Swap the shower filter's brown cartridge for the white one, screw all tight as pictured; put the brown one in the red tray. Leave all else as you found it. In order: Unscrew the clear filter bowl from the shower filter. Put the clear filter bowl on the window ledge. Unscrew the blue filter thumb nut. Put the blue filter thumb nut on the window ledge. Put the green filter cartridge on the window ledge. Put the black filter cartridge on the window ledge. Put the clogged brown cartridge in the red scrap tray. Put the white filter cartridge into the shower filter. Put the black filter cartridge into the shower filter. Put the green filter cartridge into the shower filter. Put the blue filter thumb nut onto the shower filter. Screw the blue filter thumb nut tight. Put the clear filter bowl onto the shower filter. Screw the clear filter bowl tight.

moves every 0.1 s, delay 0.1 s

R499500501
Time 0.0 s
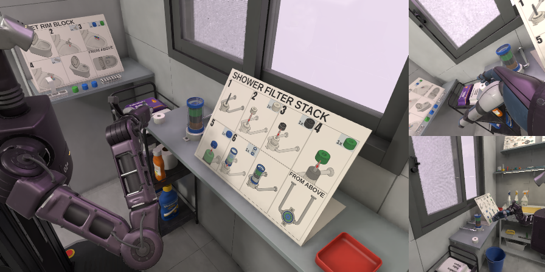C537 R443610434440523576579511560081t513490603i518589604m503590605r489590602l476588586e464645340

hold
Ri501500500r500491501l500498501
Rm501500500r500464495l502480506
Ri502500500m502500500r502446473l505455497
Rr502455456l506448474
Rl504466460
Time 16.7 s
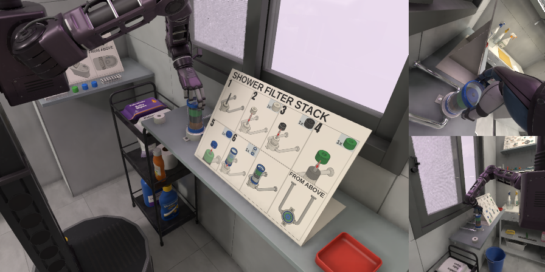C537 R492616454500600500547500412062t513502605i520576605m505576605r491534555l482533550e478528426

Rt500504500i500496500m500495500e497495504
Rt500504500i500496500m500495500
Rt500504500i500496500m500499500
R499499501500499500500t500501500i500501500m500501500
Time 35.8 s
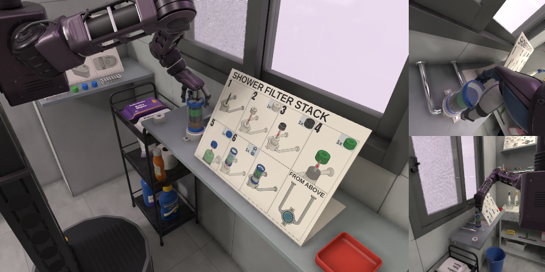C537 R492615454500600501591501459067t513499605i520579606m505579605r491534556l482533550e483532409

R499499500499546500500e489491536
R498499501499539500500e491495527
R498499501499524500500
hold
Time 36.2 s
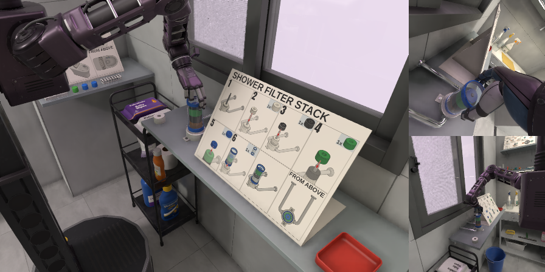C537 R492615454501600500550500414067t513499605i520579606m505579605r491534556l482533550e478527424

R499499500500502501500
hold
hold
Rt500503500i500497500m500497500e497496504
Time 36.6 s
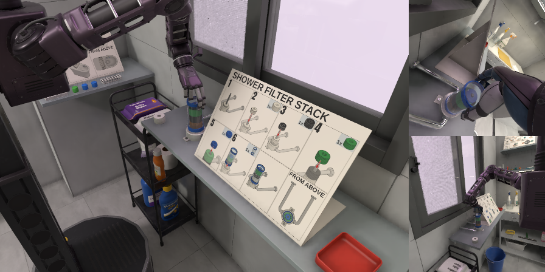C537 R492615454500600500546500411067t513499605i520579606m505579605r491534556l482533550e478527425

R498500501500499500500t500504500i500496500m500495500
Rt500504500i500496500e497495503
R499499500500499499500t499504500i500496500m500495500
Rt499504500i500496500m500495500
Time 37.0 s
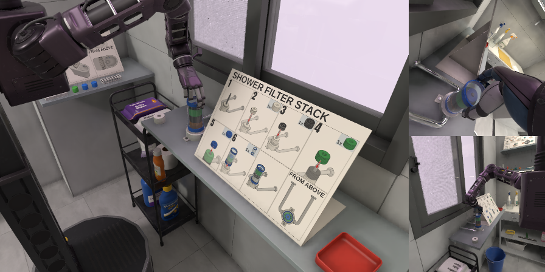C537 R492615455500600500547500412059t513503605i520575606m505574605r491534556l482533550e477526427

R499499500500499500500t500504500i500496500m500495500
Rt500504500i500496500m500500499
R498499501500497500500t500503500i500499500m500498500
R498499501500486500500t500510500i499496500m500495499r500500498l500500499
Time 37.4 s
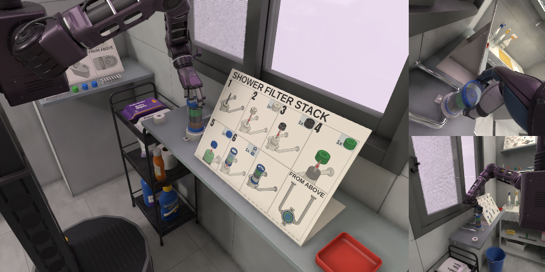C537 R492615454500600500549500413054t513506605i520572606m505573605r491534556l482533550e477525427

R498499500500473500500t501517499i499492500m500490499l500500498
R499499500500461500500t501517498i499490499m500490498r500500497e503495481
R499499500500453499500t500518498i500490499m500489498l501500498e507499471
R499499500500450500500r500500498l501500498e509503461
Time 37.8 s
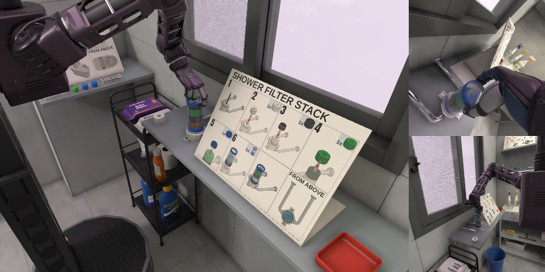C537 R492615454500600500581500441052t513507605i520572605m505571605r491534553l482533548e477524423

R498499501500449500500r500500498e511510452
R498499501501449500500r500500498l500500498e512522439
R498500501501449500500e510534428
R498499501501448500500r500500498l500500498e502541426
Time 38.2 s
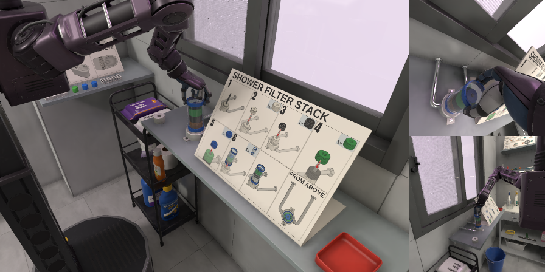C537 R492615454499600500599501512051t512507605i520571605m505571605r492533551l482533546e482528403

R498499501500449499500e495540433
R498499500500451499500e490535445
R498500500500452500500r500501498l500501499e489527459
R498500500501457501500
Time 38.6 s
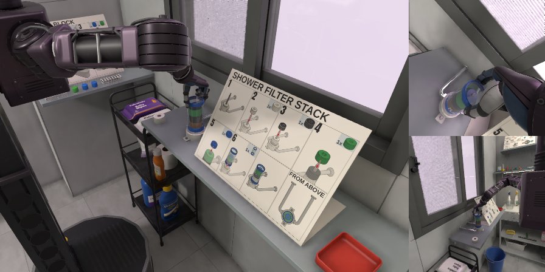C537 R492615454500600499566501575051t512507605i520571605m505571605r492533550l482533544e481544377

R498500500501462501500
R499499500501465500500e498499497
R499499501500466500500e500507498
R499500501500465500500e502516500
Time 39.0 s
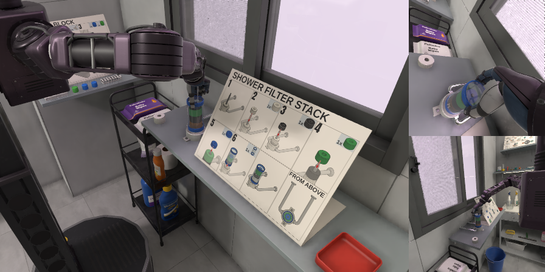C537 R492615454500600500517500599051t512507605i520571605m505571605r492534548l482534544e478546370

R499499501500464500500t502518498i499491500r500501499l500501499e504520504
R499499500500459500500
R498500501500453500500
R498499501501455500500
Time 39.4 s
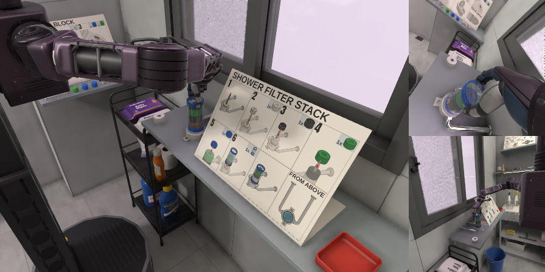C537 R492615454500600499462501592051t513507605i520572605m505571605r492535547l482535543e480553373

R498499501501463500500e508503525
R498499500501478500500
R498499500500491500500
hold
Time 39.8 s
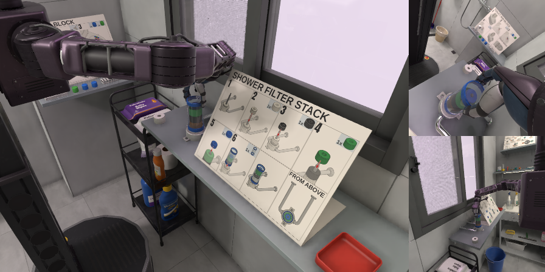C537 R492615454499600501426499567051t513507605i520571606m505571605r492535547l482535543e484555383

hold
R498499500500501499500t499515499i499493500m500493499r500501500
Rt500506500i500497500m500497500
Rt500499500i500501500m500501500r500499500
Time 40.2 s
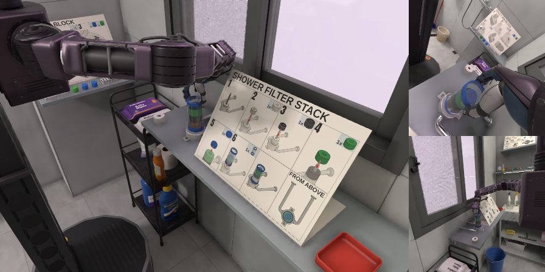C537 R492615454500600500426500567052t513507605i520571606m505571605r492535547l482535543e484555383

R498499501500503500500t501497500i500503500m500503500r500499500
R499500500500514500500t500495500i500505500m500505500
R499500500500527500500t500494500i500507500m500507500r500499502l500499501
R499499499500539500500t500496500i500505500r500499505l500498504e490494473
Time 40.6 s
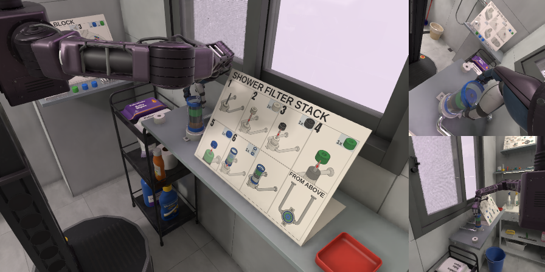C537 R492615454500600500436500577060t513502605i520575606m505575605r492535547l482535543e483554381

R498499500500546500500l500499503
R498499500500546500500t500501500l501499505
R498499501500542500500r500500502
R498499501500540500500r500500502e494502487
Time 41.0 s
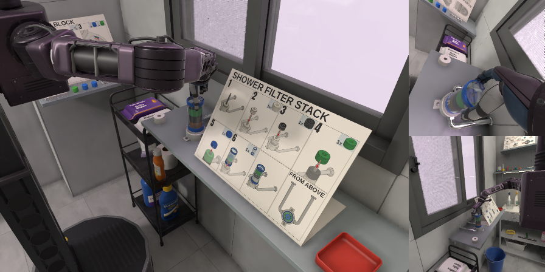C537 R492615454500600499494501600067t513499605i520579606m505579605r492534552l482534547e479552371

R498500501500540500500
R499500501500542500500r500500502l500500501
R500499501501546499500
R500499501501550499500
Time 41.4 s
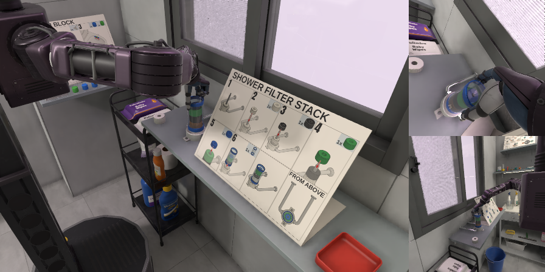C537 R491615454499600499551501586066t513500605i520579606m505579605r492534554l482533549e478553369

R500499502500552499500
R500500502500551500500e515490542
R499501503500548500500e513466555
R499500502499544500500e507447561
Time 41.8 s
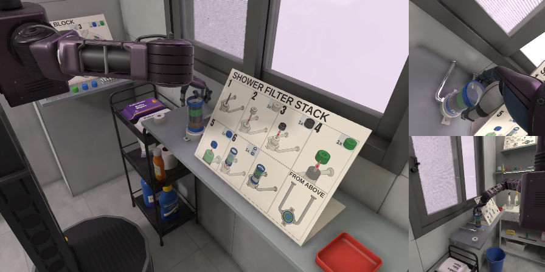C537 R491615455499600501595501530066t513500605i520579606m505579605r492534555l482533549e483553380

R500498499498544500500e497445566
R501498498498548499500e491454564
R501498498498551499500e487468560
R500498500499553500500e487479551
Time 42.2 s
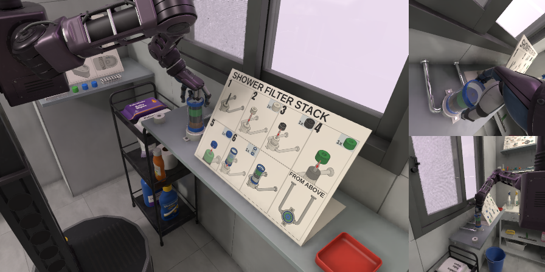C537 R492615454500600501594500465066t513500605i520579606m505579605r492534555l482533549e483533406

R499499501499549500500e488488540
R499499500499542500500e490494530
R499499500500530500500e493497519
R499498501500515500500
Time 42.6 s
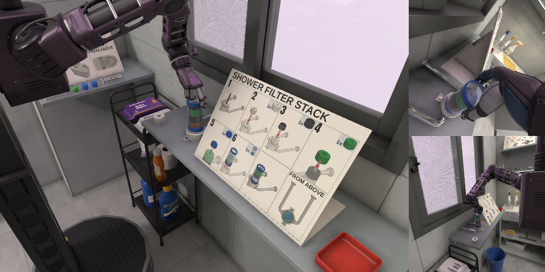C537 R492615454500600500553500415066t513500605i520579606m505579605r492534555l482533549e478527423

hold
R498499500
R498500500
Rt500505500i500496500m500495500
R499500500500499500500e498497502
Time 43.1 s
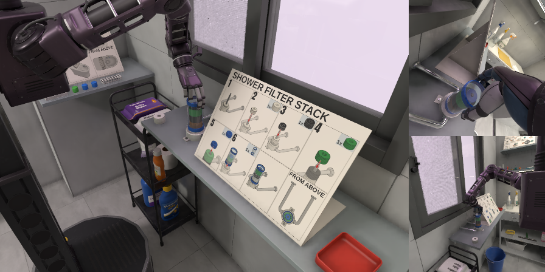C537 R492615454500600500547500412066t513500605i520579606m505579605r492534555l482533549e477527426

Rt500505500e497495504
Rt500505500i500496500m501495500
R498499500500499500500t499505500m501495500
Ri500497500m500495500
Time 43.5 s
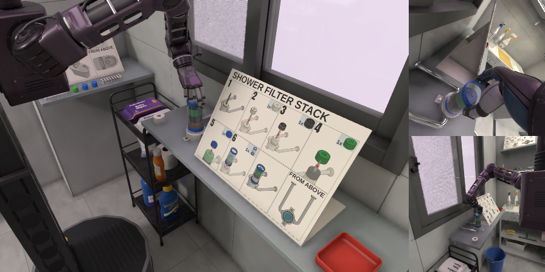C537 R492615454500600500547500412055t513506605i520574606m505573605r492534555l482533549e477525427

Rt500502500i500500499m500499500
Rt500510500i500497500m500496499r500500499l500500499
R498499500500493500500t501517499i499494500m500493499r500500497l500500498
R499499500500481500500t501519498i499492500m500491498
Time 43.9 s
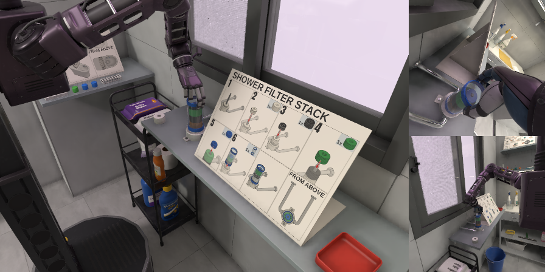C537 R492615454500600500549500413053t513507605i520573605m505572605r492534555l482533549e477525426

R499499500500468500500t500519498i499491500m500490499l501500498
R499499500500457500500r500500498l501500498e504496478
R499500500500451500500r500500498e508502467
R499500500500450499500m500490498r500500498l500500498e510506458
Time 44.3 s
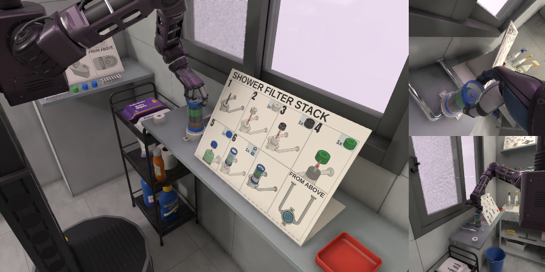C537 R492615454499600500585500448051t513508605i519572605m505572605r492534552l483533547e477523421

R499499500500450500500e512515447
R498500501500449500500t500519497m500491498r500500498l500500498e512527435
R498500501501449500500e507538428
R498500501501449500500e500542427
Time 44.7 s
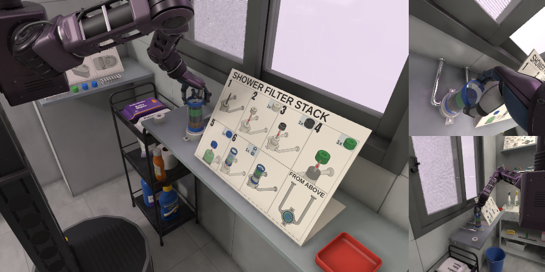C537 R492615454500600499598501519051t513508605i519572605m505572605r492533549l482533545e482529400

R499499500501450500500i500491500r499501499l500501499e492540436
R499499500500452500500e489533451
R499500500500455500500e490523467
R499500501501458500500
